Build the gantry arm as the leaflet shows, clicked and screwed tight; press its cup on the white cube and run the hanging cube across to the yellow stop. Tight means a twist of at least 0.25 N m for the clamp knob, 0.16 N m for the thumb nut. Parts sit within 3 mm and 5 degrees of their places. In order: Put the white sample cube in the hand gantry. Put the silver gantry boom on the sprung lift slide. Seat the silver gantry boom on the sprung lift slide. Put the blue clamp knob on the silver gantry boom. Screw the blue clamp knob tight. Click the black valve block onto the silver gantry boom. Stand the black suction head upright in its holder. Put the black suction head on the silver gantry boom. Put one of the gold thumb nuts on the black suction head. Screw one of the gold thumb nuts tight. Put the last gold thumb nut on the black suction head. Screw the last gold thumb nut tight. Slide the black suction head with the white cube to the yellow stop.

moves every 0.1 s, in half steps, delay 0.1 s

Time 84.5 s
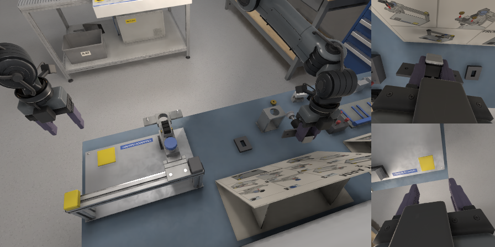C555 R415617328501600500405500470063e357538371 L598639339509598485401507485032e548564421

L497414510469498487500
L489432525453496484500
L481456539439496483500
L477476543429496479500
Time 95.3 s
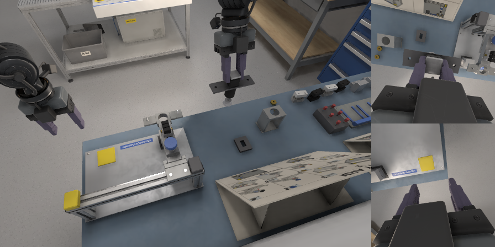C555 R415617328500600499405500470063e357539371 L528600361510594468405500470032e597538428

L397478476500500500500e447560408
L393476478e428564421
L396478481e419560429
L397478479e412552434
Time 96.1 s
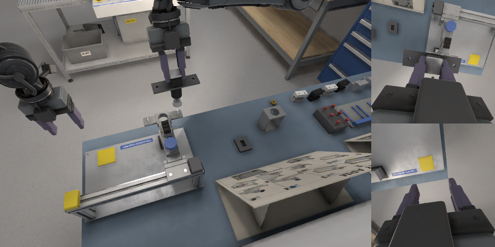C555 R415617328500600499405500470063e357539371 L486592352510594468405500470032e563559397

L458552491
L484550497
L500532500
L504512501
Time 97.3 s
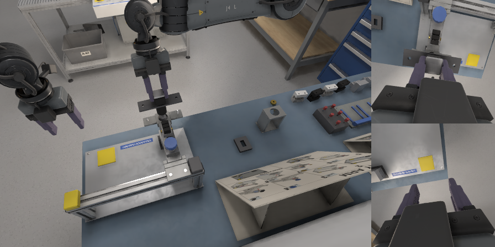C555 R415617328500600499405500470063e357539371 L479611351511594467405501470032e560558392

L500514500
hold
L500498500
hold
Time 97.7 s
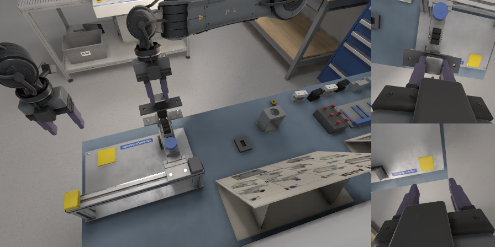C555 R415617328500600499405500470063e357539371 L479613350511594467405500470032e560558392

L500502500
L500512500
L501522498497500500500
L501526498
L500528500
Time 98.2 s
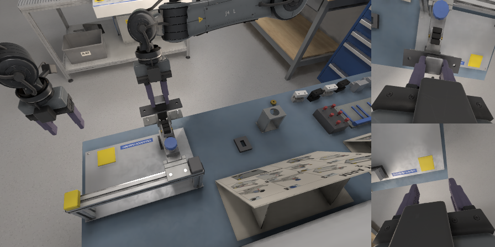C555 R415617328500600499405500470063e357539371 L479617350511593466405500470032e561558390

L501532498
L500528500
L501524498
L500520497
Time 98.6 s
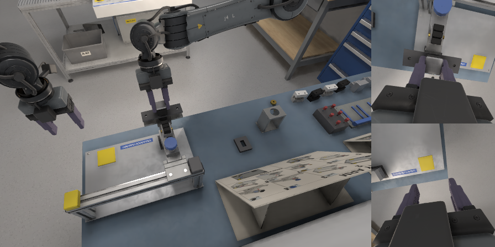C555 R415617328500600499405500470063e357539371 L479624350511594466405500470032e560558390

L500520500
L500518500
L501510498
hold
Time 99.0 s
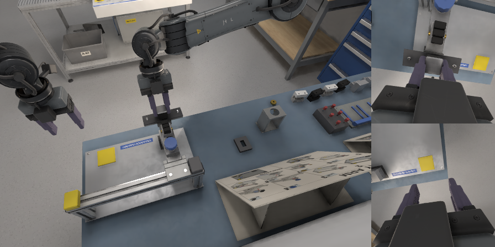C555 R415617328500600499405500470063e357539371 L479627350510594466405500470032e560558389

hold
L500504500500500500514
hold
hold
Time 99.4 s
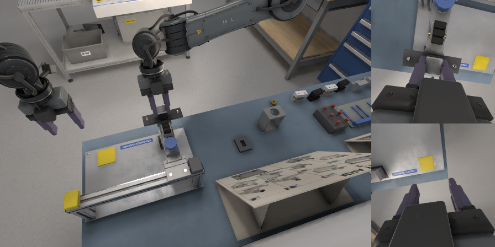C555 R415617328500600499405500470063e357539371 L479627350510594466405500470032e559558390

hold
hold
hold
hold
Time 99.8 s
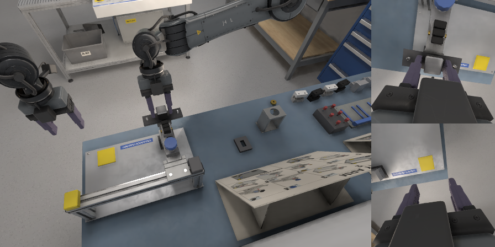C555 R415617328500600499405500470063e357539371 L479628350510594466405500470046e559558389

hold
L498476509
L499450520
L509436533503502500500
L528442542504504498500
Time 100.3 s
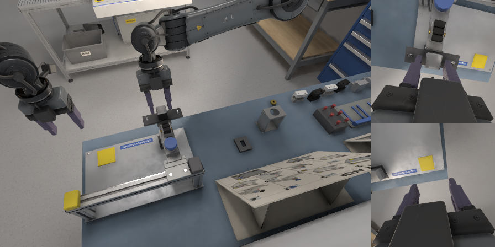C555 R415617328500600499405500470063e357539371 L479620353510594466405500470046e562557391

L558478543506508500500
L583520538507510498500
L593540536508510496500
L590542536508510499500
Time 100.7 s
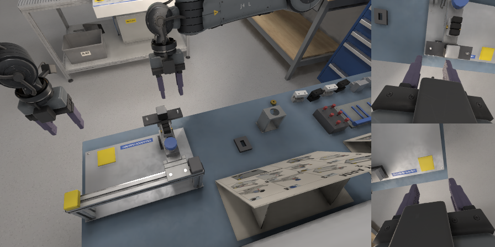C555 R415617328500600499405500470063e357539371 L495619363509595471403503477046e577553399

L590542536510512501500
L593540536508512499500
L591540537508510499500e560454540
L591540535508510499500e556452536
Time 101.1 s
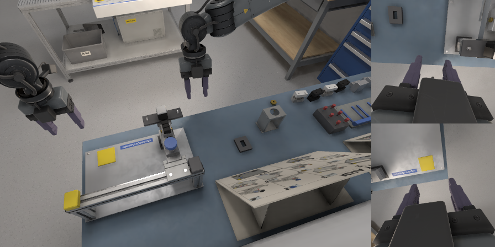C555 R415617328500600499405500470063e357538371 L513627370507597476401504485046e592544410

L591542535508510499500
L591542537508512499500
L590540536507512501500
L591540535509510502500
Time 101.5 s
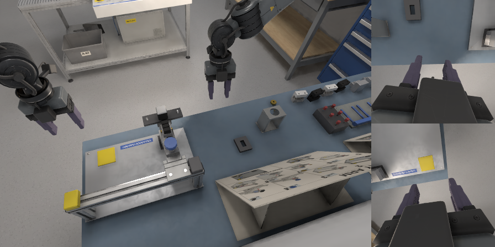C555 R415617328500600499405500470063e357538371 L533636378506598481400505494046e602533417

L590540536509510502500e531458516
L591540535508512499500
L593540536508512499500
L591540537509512502500
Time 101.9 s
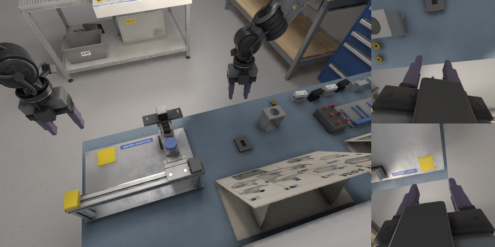C555 R415617328500600499405500470063e357539371 L555647386504599488400504504046e608525421

L590540536509510502500
L591540535507510501500
L590540536507512501500
L591540537509512502500e505492497
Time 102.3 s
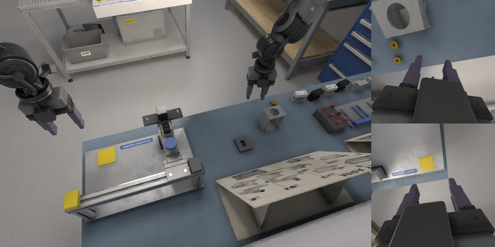C555 R415617328500600499405500470063e357539371 L575656394502600494401503512046e610522423

L591540535509510502500e502498491
L586536531507510501500e498504493
L568530528504510501500
L547520519504506501500
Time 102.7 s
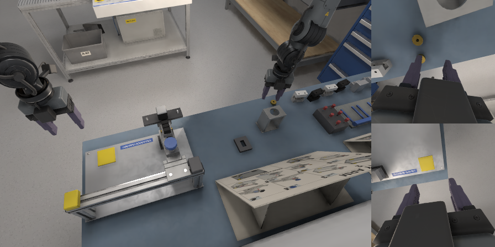C555 R415617328500600499405500470063e357538371 L594664401500600499402501520046e609522422

L524510509
hold
hold
hold
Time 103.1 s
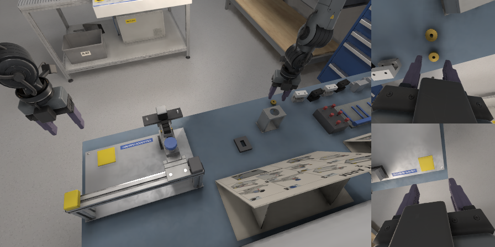C555 R415617328500600499405500470063e357539371 L597665403500600500402500521046e609523421

L498520499
L497540500
L496542502
L500534500
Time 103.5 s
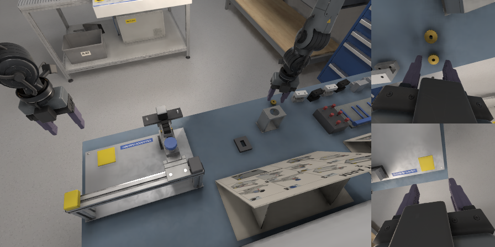C555 R415617328500600499405500470063e357539371 L596671403500600500402500521046e606528420

L501520498
hold
L502500501
L502500501500500500474
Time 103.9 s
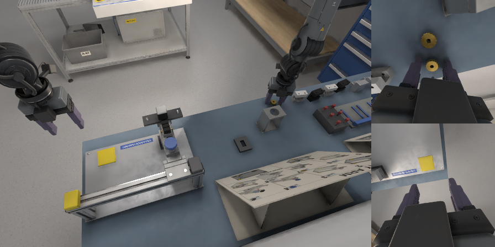C555 R415617328500600499405500470063e357538371 L596674403500600500402500521046e604531419

hold
hold
hold
hold
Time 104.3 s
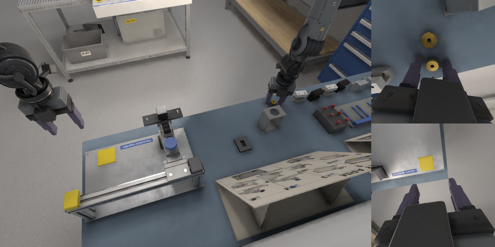C555 R415617328500600499405500470063e357539371 L596674403500600500402500521029e604531419

hold
hold
hold
L500470500500500500492
L494442498500496500500
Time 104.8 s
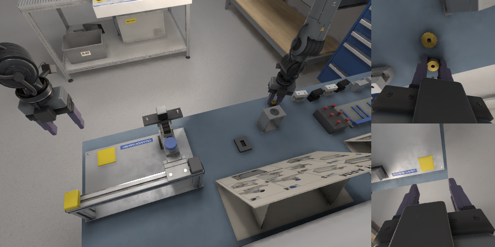C555 R415617328500600499405500470063e357539371 L596674403500600500402500521025e606529420

L475432487500480500500
L439438473500460500500e521464510
L416448463500444500500
L408458460500436500500
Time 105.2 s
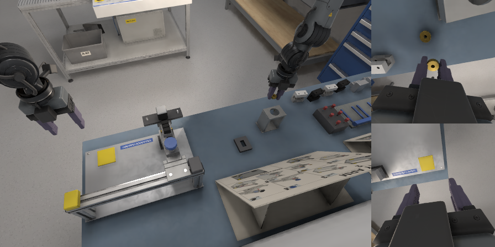C555 R415617328500600499405500470063e357539371 L587659399501600500400501500025e610521423

L404464462500434500500
L403464457499436502500
L404464459499436502500
L405462457500434500500e483532480
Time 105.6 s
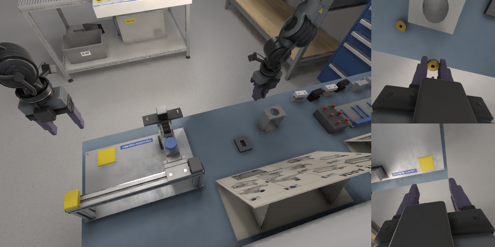C555 R415617328500600499405500470063e357539371 L564650389500600500415500447025e608525422

L406462460502434501500e477538475
L405462457500434500500e470544477
L406464460500434500500e455556488
L407466458500438500500e437570510
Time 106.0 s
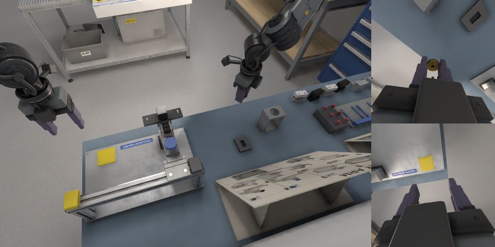C555 R415617328500600499405500470063e357539371 L543641380500600500451500413025e601534418

L425472468500450500500e420576545
L447480479500462500500e410572570
L459484484500470500500e403562572
L461484481500472500500e397552560
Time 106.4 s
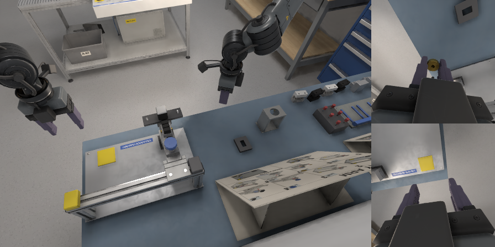C555 R415617328500600499405500470063e357539371 L530636374499600500481500402025e582550431

L449478473498462499500e374550554
L427470465500448497500e346548546
L410464461501438498500e355536530
L404460456498434499500e407518502
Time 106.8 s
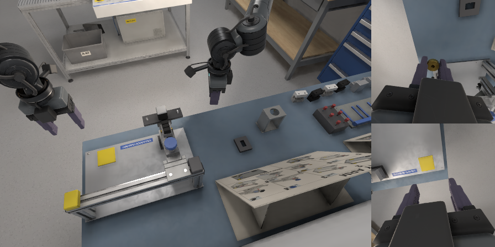C555 R415617328500600499405500470063e357539371 L517631369499600501511501401025e551560441

L408460454498434499500e457514480
L410462455498436499500e487514460
L408462457498438499500e503516437
L413464461498440499500e506516419
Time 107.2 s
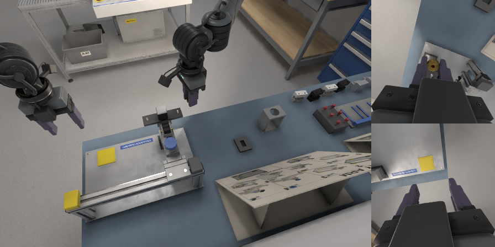C555 R415617328500600499405500470063e357539371 L494622358500600501562501422025e545563432

L414466462499442502500e497514401
L414466462499442502500e483508384
L416470463500440500500e464502375
L422498466501444498500e440496403
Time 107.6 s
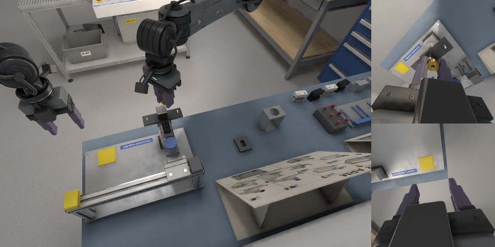C555 R415617328500600499405500470063e357539371 L476615350499600501590501456025e541565408

L434528470500452500500e422494447
L459544484500472500500e430496493
L487546494498490499500e451498519
L502530501
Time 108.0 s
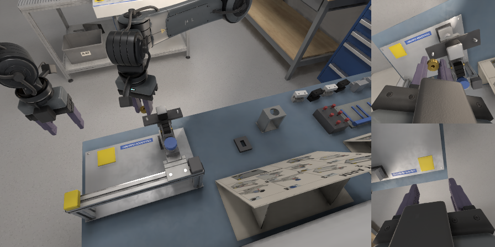C555 R415617328500600499405500470063e357539371 L466623346500600501598500478025e526564404

L502510501
hold
hold
L502512501
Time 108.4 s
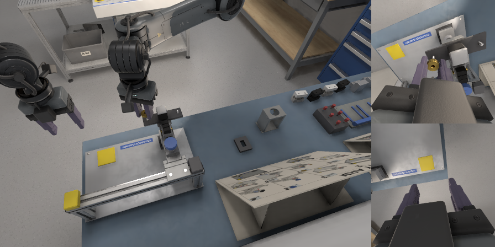C555 R415617328500600499405500470063e357539371 L466624346500600500598500478025e525564405

L502524501e475498518
L502524501e470498517
L500518500500508500500e478498513
L501510498500546500500e499502507
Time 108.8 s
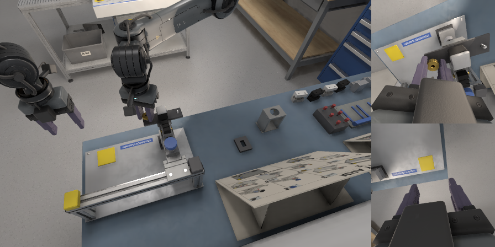C555 R415617328500600499405500470063e357539371 L467629347500600501597500477025e520563408

L501502498500584500500
L501502498500602500500
L501502498499608502500
L501502498499608502500
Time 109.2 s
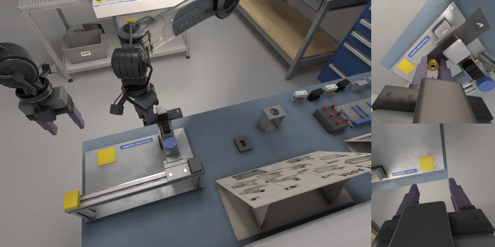C555 R415617328500600499405500470063e357539371 L466629347500600501566501425025e525564409

L501502498500608500500
L501502498500608500500
L503502500500608500500
L503502500500606500500
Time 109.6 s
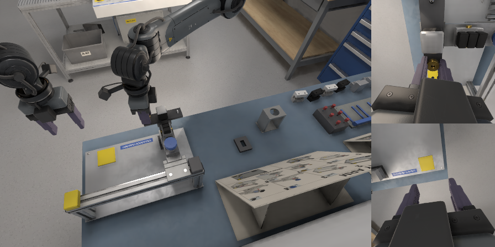C555 R415617328500600499405500470063e357539371 L466629347500600500490500400025e529565410

L501502498500606500500
L501502498500608500500
L501502498500608500500
L501502498500608500500
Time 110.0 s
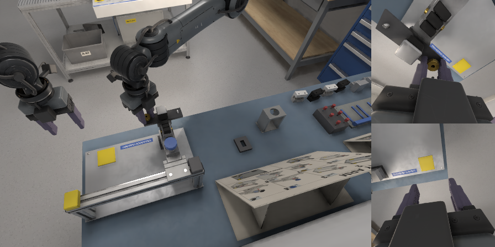C555 R415617328500600499405500470063e357539371 L466629347500600501416500446025e530565410

L501502498498608499500
L501502498498608499500
L501502498500608500500
L501502498500606500500
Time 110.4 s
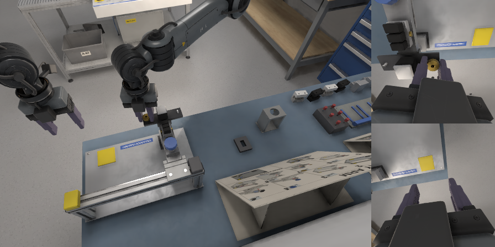C555 R415617328500600499405500470063e357539371 L466629347500600500403500525025e531565408

L501502498500606500500
L501502498500608500500e496496473
L501502498500608500500
L501502498500608500500
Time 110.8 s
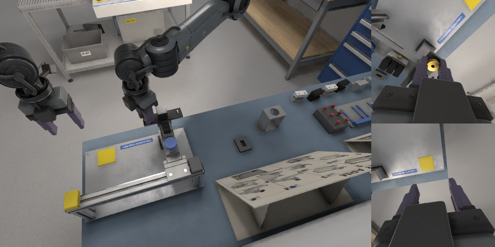C555 R415617328500600499405500470063e357538371 L466629347500600500451500587025e530564404

L501502498500608500500
L501502498500606500500
L501502498500606500500
L501502498500608500500e503494469
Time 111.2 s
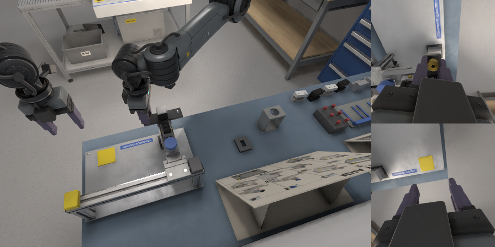C555 R415617328500600499405500470063e357539371 L466629347500600500519500598025e529563397

L501502498498608499500e504498485
L501502498500608500500e504500495
L501502498500608500500e503500500
L501500498500608500500e504500498
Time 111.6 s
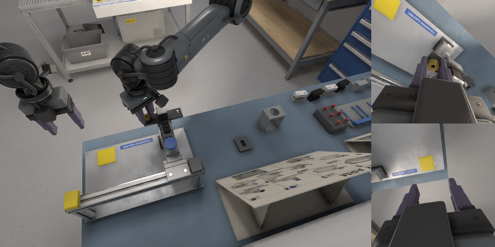C555 R415617328500600499405500470063e357538371 L466629347500600500584500554025e529562395

L501500498500608500500e504500493
L501500498500606500500e504500493
L501500498500606500500e501500498
L501500498500606500500e502500501
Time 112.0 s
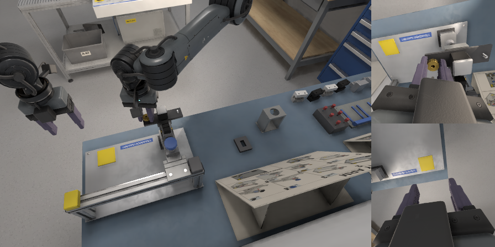C555 R415617328500600499405500470063e357538371 L466630347500600500594500466025e529562395

L501500498500606500500e502502501
L501500498500608500500e500502500
L501500498500600500500e501500496
L501500498500562500500
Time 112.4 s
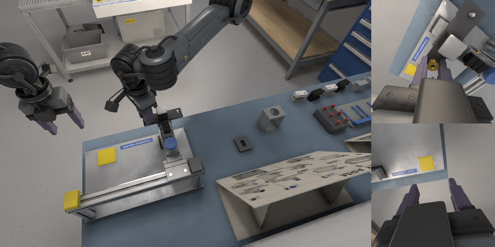C555 R415617328500600499405500470063e357539371 L466630347500600500549500413025e529562394

hold
hold
L501500498500500500510
L501500498500500500506
hold
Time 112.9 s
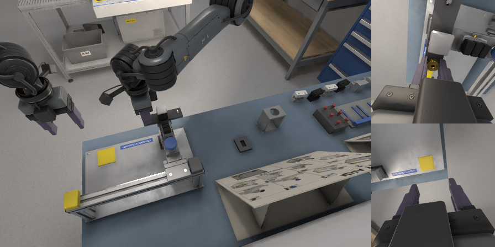C555 R415617328500600499405500470063e357539371 L466630347500600500533500406025e529562394

hold
hold
hold
L499500502502492501500
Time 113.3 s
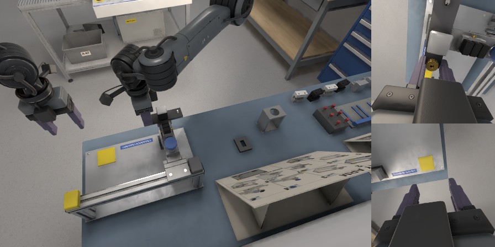C555 R415617328500600499405500470063e357539371 L467630346500600500534500406031e529562393

L500500500500454500500
L500500500500416500500
L500502503500398500500
L499500502500394500500
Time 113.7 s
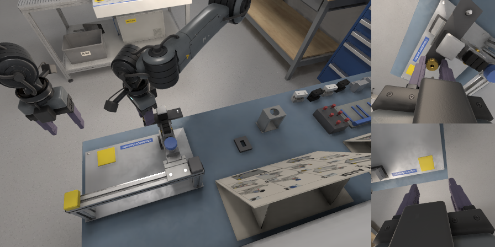C555 R415617328500600499405500470063e357539371 L467630347500600501577500436031e529563400

L500498500500394500500
L500500500498394499500
L500502500498394499500
L500500500497396500500
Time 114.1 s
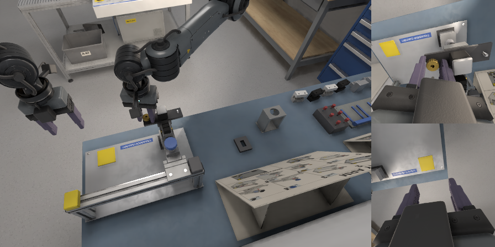C555 R415617328500600499405500470063e357539371 L467630346500600501599500512031e530564405

L500500500500396500500
L500500500500394500500
L498500499498394499500
L500500500498396499500
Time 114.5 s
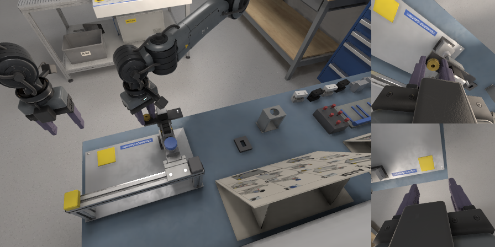C555 R415617328500600499405500470063e357539371 L467630346500600500552500586031e531565409

L500500500500396500500
L500500500500394500500
L500500500498394499500
L500500500498394499500
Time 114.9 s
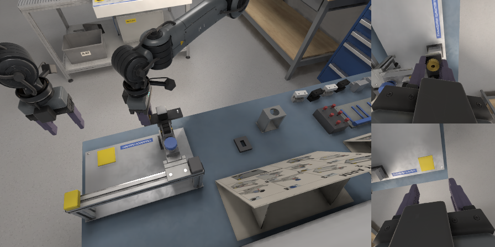C555 R415617328500600499405500470063e357539371 L467630346500600500473500596031e531565410

L500500500500396500500
L500498500500396500500
L500498500498394499500e481498495
L500500500498394499500
